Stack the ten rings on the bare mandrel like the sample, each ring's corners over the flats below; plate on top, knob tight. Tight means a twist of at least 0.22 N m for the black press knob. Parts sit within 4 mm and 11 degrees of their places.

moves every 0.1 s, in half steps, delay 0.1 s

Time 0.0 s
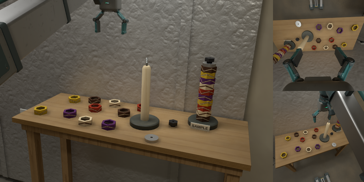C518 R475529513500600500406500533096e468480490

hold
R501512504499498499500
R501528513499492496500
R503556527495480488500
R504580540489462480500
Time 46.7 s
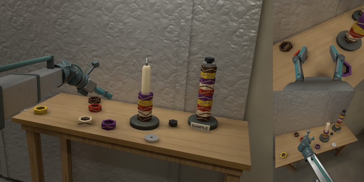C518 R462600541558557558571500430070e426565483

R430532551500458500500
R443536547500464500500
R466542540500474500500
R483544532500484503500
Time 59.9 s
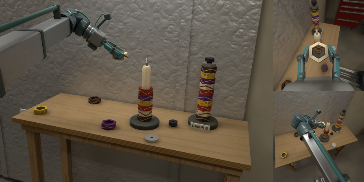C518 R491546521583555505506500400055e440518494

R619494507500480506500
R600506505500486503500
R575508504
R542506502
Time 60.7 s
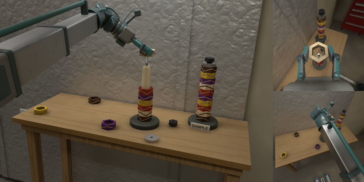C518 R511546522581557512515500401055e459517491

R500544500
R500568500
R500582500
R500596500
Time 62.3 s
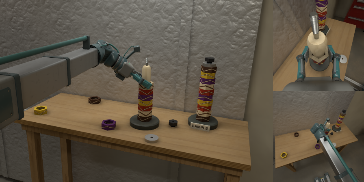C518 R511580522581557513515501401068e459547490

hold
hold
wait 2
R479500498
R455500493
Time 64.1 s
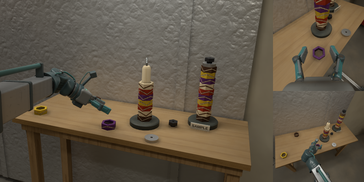C518 R468607508575557534542500409070e423570464

R506538503
hold
hold
hold
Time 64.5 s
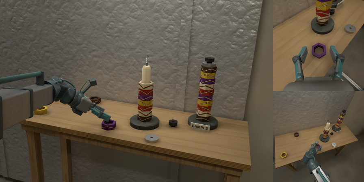C518 R469611509574557535543500410070e424574464

R508514503
R518528508
R524544511
R524550511
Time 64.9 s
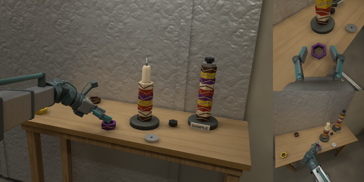C518 R471614510574557535543501410070e426577465

R517544506
R510534505500500500476
R504518502
R501510501
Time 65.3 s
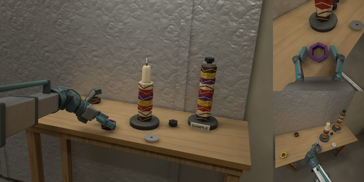C518 R473621511574557535543501410063e428583466

hold
hold
hold
hold
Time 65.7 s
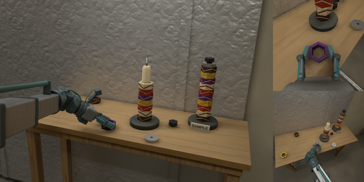C518 R473621511574557535543500410054e428583467

hold
R500478500
R501452499
R504414502500506500500
R507386502500512500500
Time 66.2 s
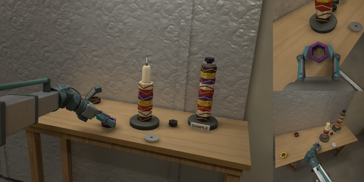C518 R473615511574557535542500409054e428577466

R513370505499520499500
R518362508499528499500
R521360508500534497500
R522360509500536497500
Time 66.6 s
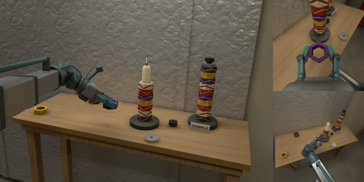C518 R476589512579557522526500404054e429558473

R521360508500538497500
R521360508500538497500
R524362508501540499500
R528362510500540497500
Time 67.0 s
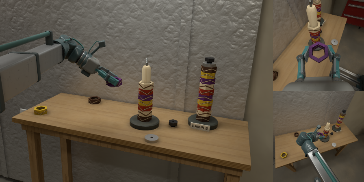C518 R479569513582557506507500400054e430538485

R541368511500542497500
R553378516500542497500
R574406521500542500500
R591434525500538500500
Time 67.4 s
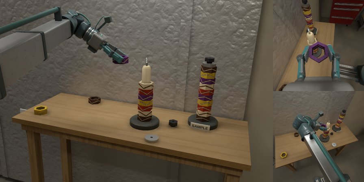C518 R489546516581556484480500402054e438519499

R608470528500534503500
R614496528500528503500
R601510527500520503500
R576512520
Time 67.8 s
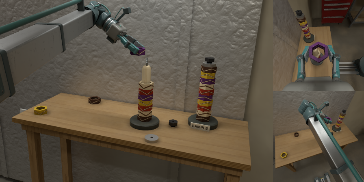C518 R506545520577557472466500406054e457516512

R542508513500504500500
hold
hold
hold
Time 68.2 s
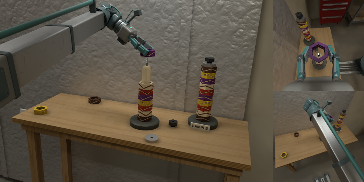C518 R511546522576557470464500407054e462517514

R500500500
hold
R500510500
R500526500
R500548500
R499564501
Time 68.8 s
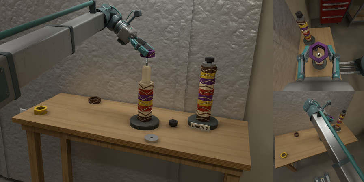C518 R511548522576557470464500407054e462520514

R499578501
R500586500
R500588500
R500586500
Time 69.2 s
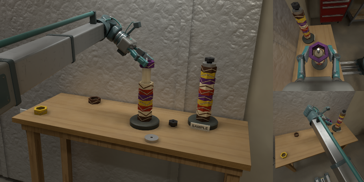C518 R511561522577557470464500407054e462532514

R499572499
R499552499
R500530500
hold
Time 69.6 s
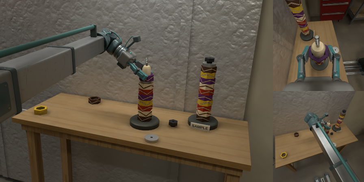C518 R511572522577557470464500407054e462541514

R500506500500500500515
hold
hold
R500500500
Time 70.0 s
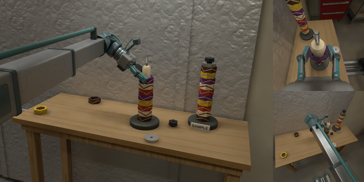C518 R511574522577557470464500407057e462542514

hold
hold
hold
hold
R480500508
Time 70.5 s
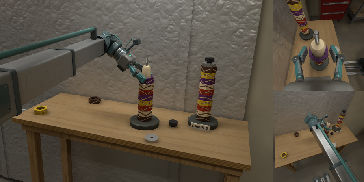C518 R511573522577557470464500407070e462542514

R457500515
R422502528500498500500
R400506533500494500500
R380514532500484500500
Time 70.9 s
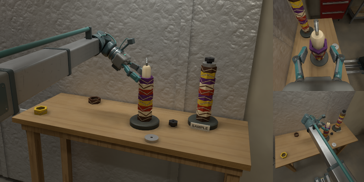C518 R501574525577557471465500406070e452542517

R372522526500474500500
R368530519500468500500
R369532515500464500500
R369534515500462500500
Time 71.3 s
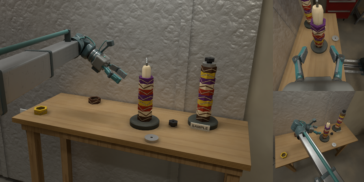C518 R479578529581557484481500402070e431546513

R369534515501462501500
R368536513501462501500
R368536513501462501500
R368536513500460500500
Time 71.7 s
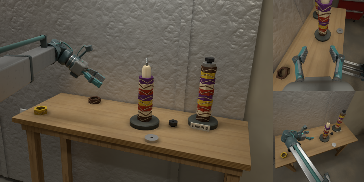C518 R456584532582557503503500400070e410551505

R369534515500460500500
R368536513500460500500
R368536513500460500500
R368538513499460501500
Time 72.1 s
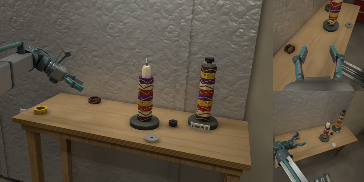C518 R431591534579557524529500404070e392556497

R369538515499460501500
R369540515500460503500
R369540515501460501500
R368540513501460501500
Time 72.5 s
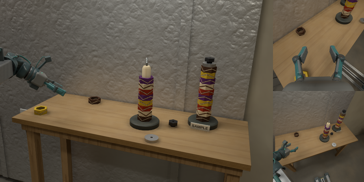C518 R409597537571557541550500413070e376562490

R372540515500462500500
R382546517500464500500
R399552517500468500500
R434554517500476500500
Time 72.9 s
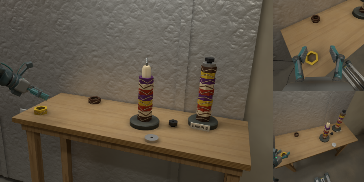C518 R392604539562557553565500424070e363569485

R465548516
R491534511500494500500
hold
hold
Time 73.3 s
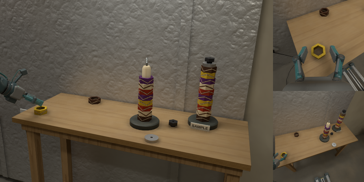C518 R387611541559557557570500428070e361575485

R500500500
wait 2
R505514506
R511528512
R515546516
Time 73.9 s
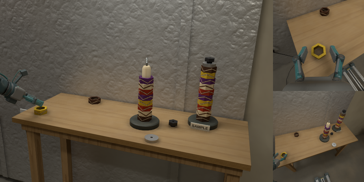C518 R388612542559557557570500428070e361576486

R515550516
R511544512
R507532507500498500476
R503518503
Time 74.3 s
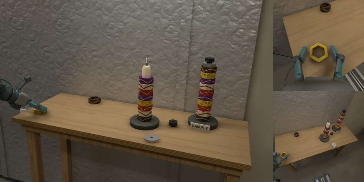C518 R390620544559557557570500429066e363583488

R500510500
hold
hold
hold
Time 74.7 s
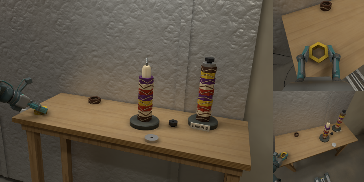C518 R390621544559557558570500429054e363584488

hold
R500480500
R504456499499502501500
R521422497500504500500
R544402492500508500500
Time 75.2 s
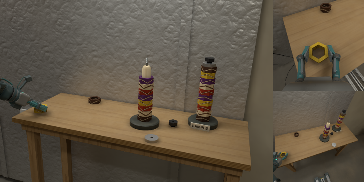C518 R391615544559557557570500428054e364578488

R573396487500512500500
R593402482500514500500
R607412480501518499500
R611416482501518499500
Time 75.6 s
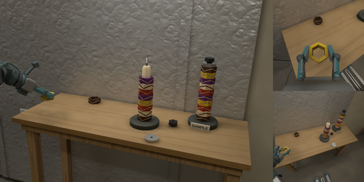C518 R405598542563558553564500423054e374563487

R614418482501520499500
R614418482501518499500
R614420479501518499500
R615420478501518499500
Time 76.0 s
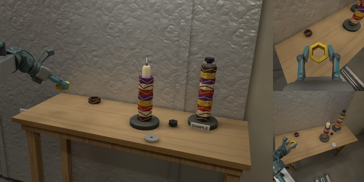C518 R426583538569557545555500416054e388552488

R617422479501520499500
R618422478500520497500
R617426479499520499500
R617424479499518499500
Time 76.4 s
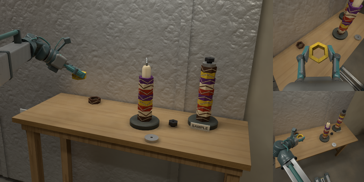C518 R444571535573556538546500411054e403540488

R618424480500518500500
R618422480501518499500
R615424480501518499500
R617424479500518497500
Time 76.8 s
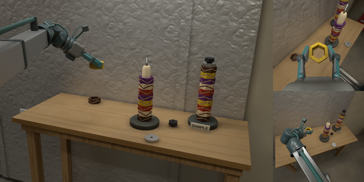C518 R464558531577556530536500407054e419529489

R620430479500518497500
R624436478499520499500
R628452474500520500500
R631464474500520503500
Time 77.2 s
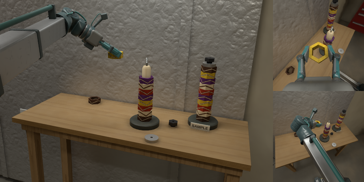C518 R484548528580556521526500403054e436519491

R631480471500518503500
R627492472500514503500
R604500477500510500500
R578504485500506500500
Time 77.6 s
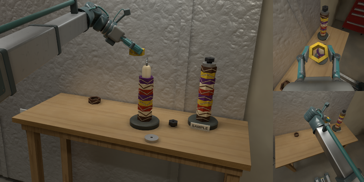C518 R506545523581557514517500401054e454516491

R544504492
hold
R504500499
hold
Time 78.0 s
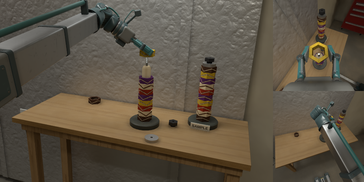C518 R511546522581557513516500401054e459517491

hold
R500520500
R500542500
R500566500
R500576500
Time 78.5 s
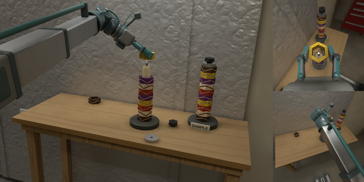C518 R511551522581557513516500401054e459522491

R499580499
R499580499
R500566500
R500546500
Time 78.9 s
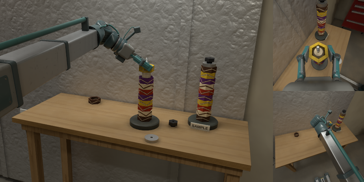C518 R511564522581557513516500401054e459534490

R500524500
R500510500500500500515
hold
hold
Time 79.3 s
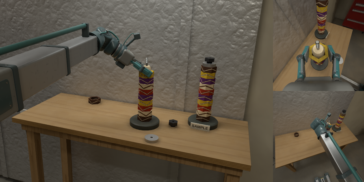C518 R511567522581557513516500401061e459536490

hold
hold
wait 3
R479500495
R455500493
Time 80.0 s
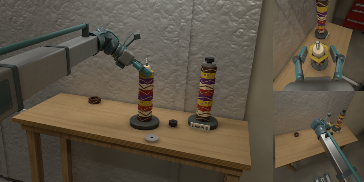C518 R511567522581557513516500401070e458536490

R427502492500498500500
R412506497500496500500
R407518515500486500500
R406530540500474500500
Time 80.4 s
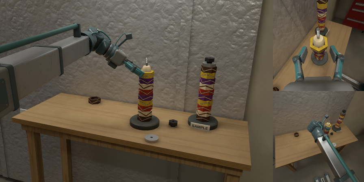C518 R497568521581557515519500402070e447537488

R411542563500462500500
R416550577499456501500
R419554583499454501500
R420556585500452500500
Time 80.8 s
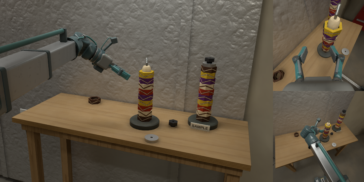C518 R485575531576557530537500407070e437544489

R420554585501452501500
R423552585501452501500
R422554586501452501500
R422554586500452500500
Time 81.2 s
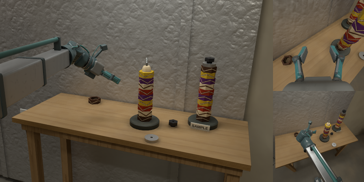C518 R471584546565557550561500421070e431552493

R423556585500452500500
R426558585500452500500
R425558586501452501500
R425560586501452501500
